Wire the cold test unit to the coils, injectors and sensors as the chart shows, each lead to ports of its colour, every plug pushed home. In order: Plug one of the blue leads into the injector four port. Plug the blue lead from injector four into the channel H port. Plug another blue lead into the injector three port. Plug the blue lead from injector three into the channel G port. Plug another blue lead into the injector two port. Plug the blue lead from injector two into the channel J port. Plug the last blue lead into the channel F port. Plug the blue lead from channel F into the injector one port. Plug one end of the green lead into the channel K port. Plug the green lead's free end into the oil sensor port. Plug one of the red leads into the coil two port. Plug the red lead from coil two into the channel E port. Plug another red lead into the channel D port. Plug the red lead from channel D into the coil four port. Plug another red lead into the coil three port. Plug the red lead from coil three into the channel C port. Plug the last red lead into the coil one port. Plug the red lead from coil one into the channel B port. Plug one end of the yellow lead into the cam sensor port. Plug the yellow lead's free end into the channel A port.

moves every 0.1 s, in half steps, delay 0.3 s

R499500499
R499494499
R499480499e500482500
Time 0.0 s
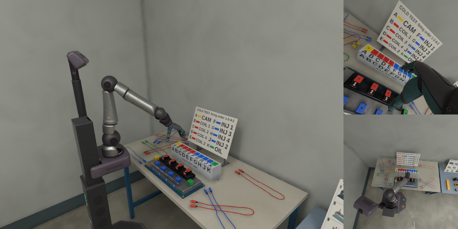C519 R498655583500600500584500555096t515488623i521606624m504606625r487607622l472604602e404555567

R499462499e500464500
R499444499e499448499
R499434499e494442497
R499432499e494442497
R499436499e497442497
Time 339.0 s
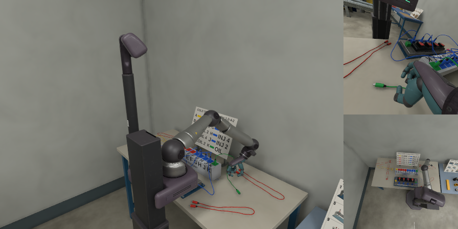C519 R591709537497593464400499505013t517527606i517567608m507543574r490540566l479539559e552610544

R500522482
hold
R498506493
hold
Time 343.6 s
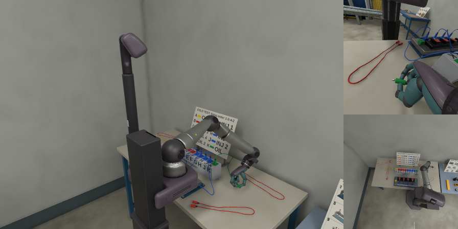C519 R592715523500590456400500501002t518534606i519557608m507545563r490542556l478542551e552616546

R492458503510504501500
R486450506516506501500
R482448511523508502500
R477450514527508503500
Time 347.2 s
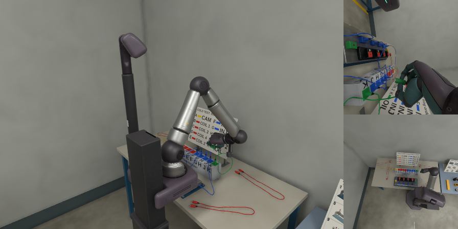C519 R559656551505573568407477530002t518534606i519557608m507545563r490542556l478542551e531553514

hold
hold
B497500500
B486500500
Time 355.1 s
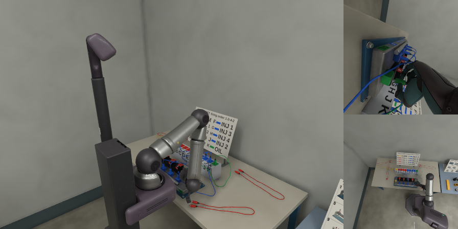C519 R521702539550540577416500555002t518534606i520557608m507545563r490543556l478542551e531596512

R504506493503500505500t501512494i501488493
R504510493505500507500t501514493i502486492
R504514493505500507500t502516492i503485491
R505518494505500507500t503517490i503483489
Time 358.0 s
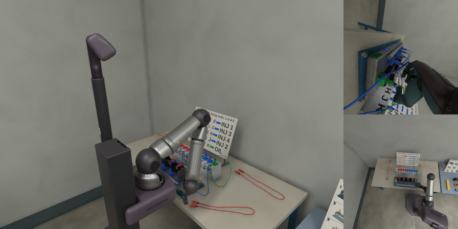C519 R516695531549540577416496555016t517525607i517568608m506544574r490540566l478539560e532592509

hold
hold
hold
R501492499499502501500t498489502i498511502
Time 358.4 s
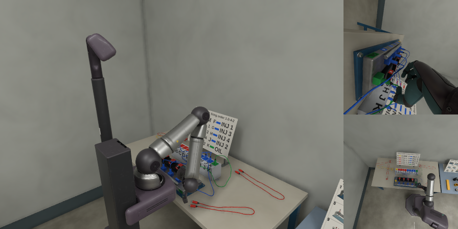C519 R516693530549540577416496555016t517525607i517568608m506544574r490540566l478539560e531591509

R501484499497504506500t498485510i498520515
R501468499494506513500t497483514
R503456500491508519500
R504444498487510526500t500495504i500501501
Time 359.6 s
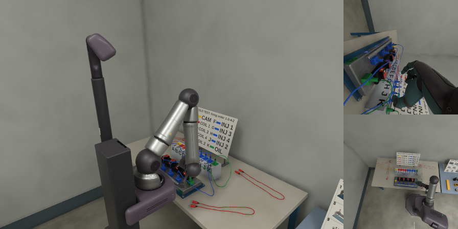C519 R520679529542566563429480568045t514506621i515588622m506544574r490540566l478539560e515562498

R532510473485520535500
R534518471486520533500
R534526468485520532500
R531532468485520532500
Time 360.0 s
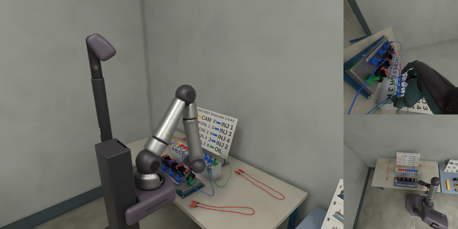C519 R524679525533578553441473576045t513506621i515588622m506544574r490540566l478539560e513559495

R529536467485520532500
R525536469486520531500
R522536469487520529500
R517536472487520529500
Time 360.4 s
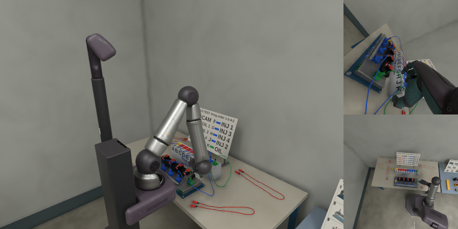C519 R529684520524587543455471584045t513506621i515588622m506544574r490540566l478539560e517562495

R514534472487518529500
R509532475487518529500
R506530476487518529500
R503528476487518529500
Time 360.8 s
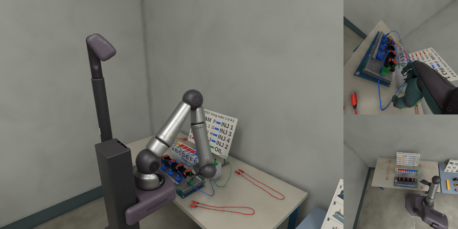C519 R532690515513593535469470591045t513506621i515588622m506544574r490540566l478539560e522566495

R500528476488518532500
R499526475488518532500
R497526473486518533500e520528510
R500528470486518533500
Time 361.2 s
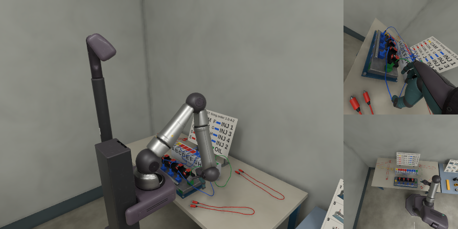C519 R532695511500596528483473595045t513506621i515588622m506544574r490540566l478539560e525570496

R501530469486518533500
R504532466485518535500
R504534463485518535500
R506538460484518536500
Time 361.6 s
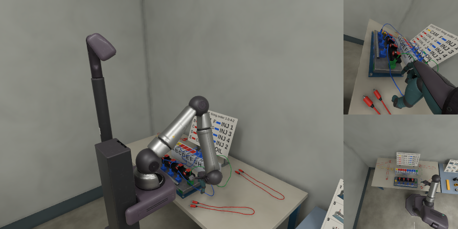C519 R532700507484596521498478598045t513506621i515588622m506544574r490540566l478539560e529575497

R508540458484518536500
R506544460484518536500
R504544463485518532500
R497544470487514526500
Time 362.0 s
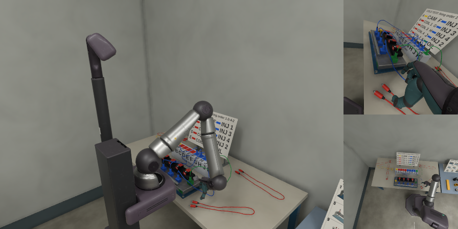C519 R532705501467593515511488599045t513506621i515588622m506544574r490540566l478539560e534582496

R492538476488510519500
R488530487492506512500
R488520495
R490512499
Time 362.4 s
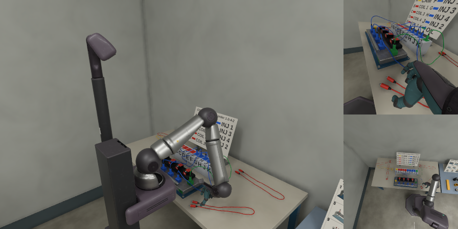C519 R532712496453588512521498598045t513506621i515588622m506544574r490540566l478539560e539590496

hold
hold
hold
R499500499
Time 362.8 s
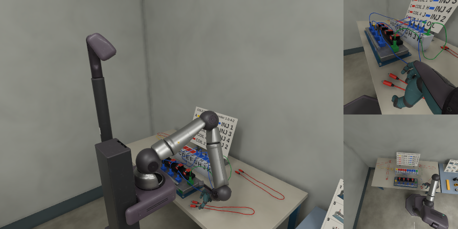C519 R530715495451587511522500598045t513506621i515588622m506544574r490540566l478539560e540593496

hold
R494500497497500500500
R487498494492500503500
R474500490482500505500
R458500484469500507500
R452506481464500508500
R454512483468500506500
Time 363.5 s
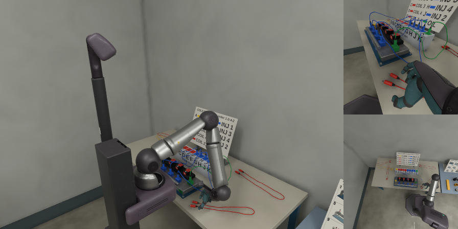C519 R529715495450586509522503597045t513506621i515588622m506544574r490540566l478539560e539592498

R464518489476500503500
R479520497
R491516510493500502500
R500510521
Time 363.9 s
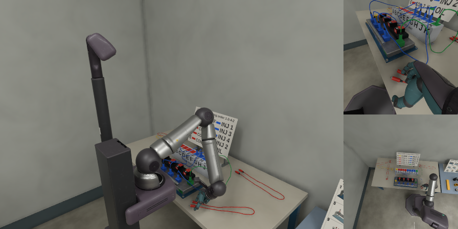C519 R522716492447585494522521595045t513506621i515588622m506544574r490540566l478539560e534591505

R505504531
R508502536
R508500536
R507500531
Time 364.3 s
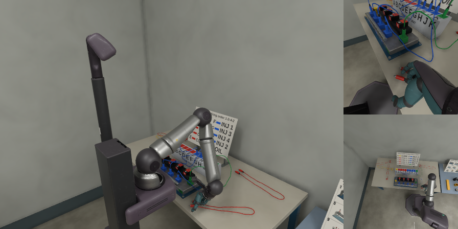C519 R521719493446584490522525594045t513506621i515588622m506544574r490540566l478539560e533592508

R502498518t502505495i501490487
R500498503t503512486i501488485
R498498490t502511486i501490488
R496500483t501509491i501491497
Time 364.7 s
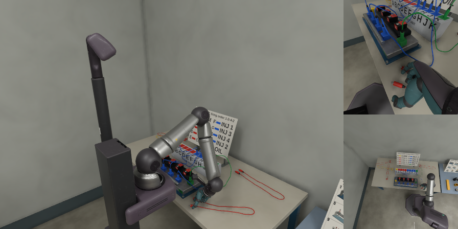C519 R522719499446584490522525594045t514506621i515587622m506544574r490540566l478539560e531591510

R496500483501500499500t501508497i501495500
R497502489504500498500t501504499i501495500
R497504495508500497500i500496500
R496508496513500498500
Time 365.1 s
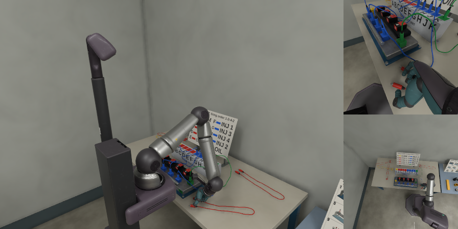C519 R522719498446584490522525594023t516520607i517571608m506544574r490540566l478539560e531591509

R496510496517500496500t500503500i500498500
R494514495520500496500t500504500
R493516496521500495500t500502500
R493518496521500495500t500501499i501496498m500500499l501500499
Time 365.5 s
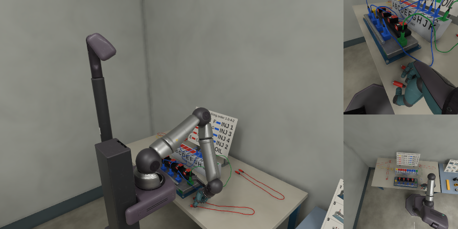C519 R521720497447585493522521595018t517523606i517568608m506544574r490540566l478539560e533592507

R494518497521500495500t500501500i500499500m501500500l501500500
R494518497521500495500i500498499l500500499
R496518499517500496500i499501500m500500501l500501500
R496516496i500501500
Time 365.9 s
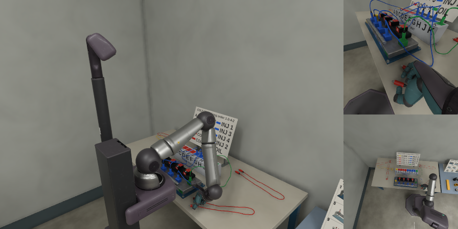C519 R521722497449586502522511597014t517526606i517566608m506544574r490540566l479539560e538596503

R497512497l500500501
hold
hold
hold
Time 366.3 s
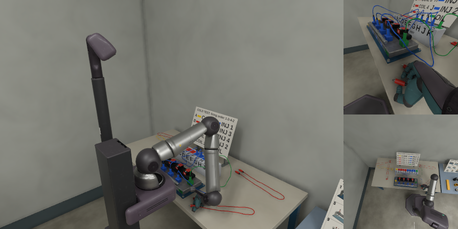C519 R520725497451587511522501597013t517527606i517566607m506544574r490540566l479539559e543602498

Rt500505500i500495500
hold
hold
Ri501495500
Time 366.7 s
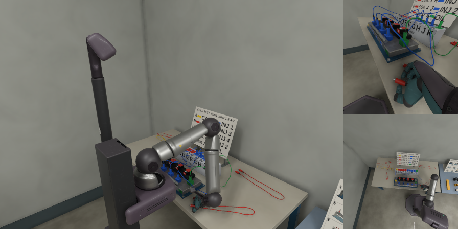C519 R520726497451587511522500597013t517527606i518566607m506544574r490540566l478539560e543602498

Rt500502500
Rt500497500i501495500
Rt500498500i499500500
Rt500506497i501494497m500500499r500500499l501500499
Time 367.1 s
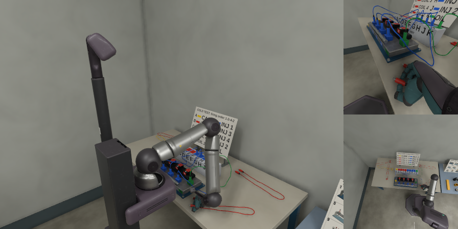C519 R520726497451587511522500597005t518532606i518560608m506544574r490540566l478539560e543602498

R499502499t501515494i502489493m500500497r500500497l501500497
Rt502519491i504484490
R500498500t501513494i502488493m500500497r500500497l501500497
R499492499t501511495i502489494m500500497r500500497l501500497
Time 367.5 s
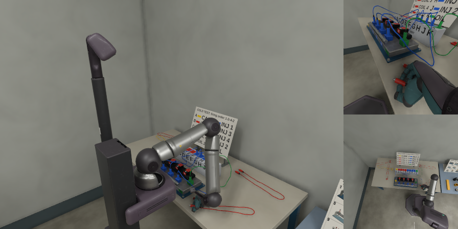C519 R520726497451587511522500597003t518532605i519557607m506544573r490540565l479539559e543603498

R499484499t501510495i501490494m500500497
R499472499t501508497i496492497m500500497r500500497l500500498
R499460499m500500497l500500498
R499452499i501491496m500500497r500501497l500500498
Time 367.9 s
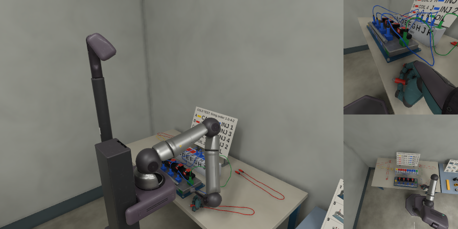C519 R520726497451587511522500597001t517534605i524556607m506544569r490540561l479539555e543602498

R499452499m500500497l500501498
R499460499
R499472499m500501498r500501499l500501499
hold
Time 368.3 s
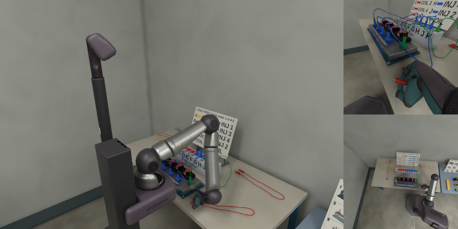C519 R520719497451587511522500598001t517534606i519558609m506544565r490540558l479539553e540595498

hold
Rr499501499l500501499
hold
hold
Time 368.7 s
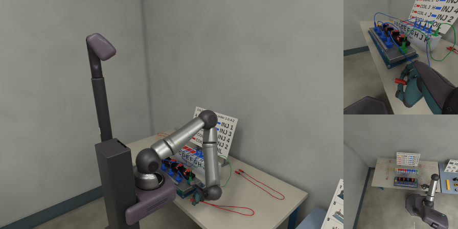C519 R520715497451587511522500597002t517534606i519557609m506545563r490541557l479540552e539592498

R499492499e495496506
R500480500501500499500e490486502
R500462506504500496500e480466504
R503446511505502491500
R508430521509502484500
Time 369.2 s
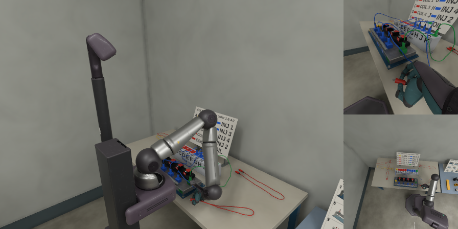C519 R520715497451587511522500597002t517534606i519557609m506545563r490542556l478541551e539592498

R510418531513502477500
R514414539514502469500
R514416545514504467500
R514422550514506464500
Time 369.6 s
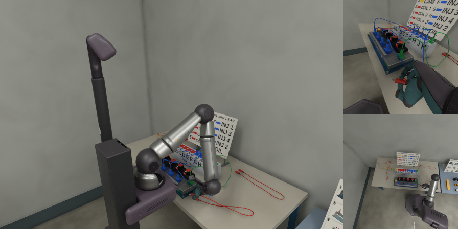C519 R522704500458590515523494597002t517534606i519557609m506545563r490542556l478541551e533581498

R513428554512506462500
R512436559511506461500
R512444562509508463500
R509452565506510463500
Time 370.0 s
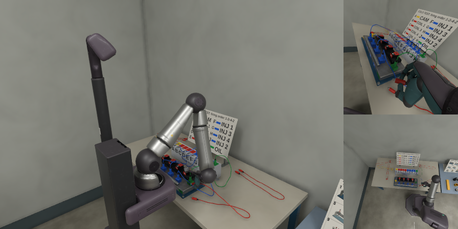C519 R525692509477595523523483596002t517534606i519557609m506545563r490542556l478541551e521566496

R505460569505510461500
R501468574502510462500
R496474577499510462500t503509496i501490494r500501500
R492478581496512462500t503508496i501491494e414478536
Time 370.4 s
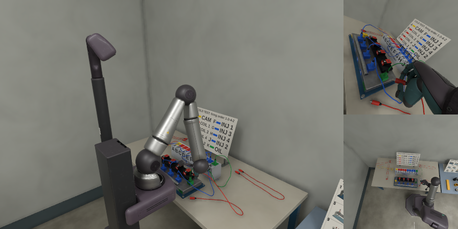C519 R528684519498596527523474594002t517534606i519557609m506545563r490542556l478541551e510557496

R486480584495512461500t502509496i501490494e406484542
R479482586492512461500t502511494i502489493e399488544
R475482588489512461500t501513493i502487492e392490543
R468482590486512461500t502515492i502485490
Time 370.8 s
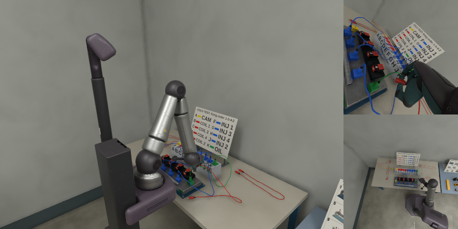C519 R528680533520595525523471593002t518534606i519557608m506545563r490543556l478541551e497554501

R464482591484512461500t502516491i500484489
R458482592481512461500t503518490i502482488
R453482589479514463500
R447484589478514464500
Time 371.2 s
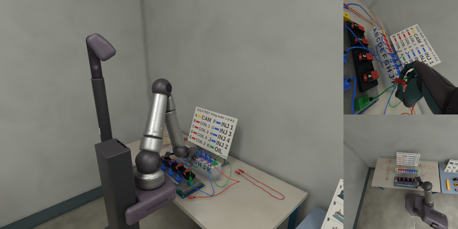C519 R525677547541590516522473594001t518535605i519557608m506545563r490543556l478541551e479552508

R446484588477512466500i504483489
R444486587475512467500
R444490584474512469500
R441494581476512470500
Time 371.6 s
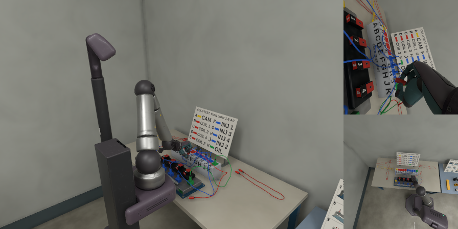C519 R519675559557582504524479595001t518535605i518557608m506545563r490543556l478541551e463554511

R441498578476510470500
R443508573477510472500t502516492i503484490
R448516564479512473500t502511495i503488493m500500499r500501499l500501500
R454528555477514474500t501507497i501492496
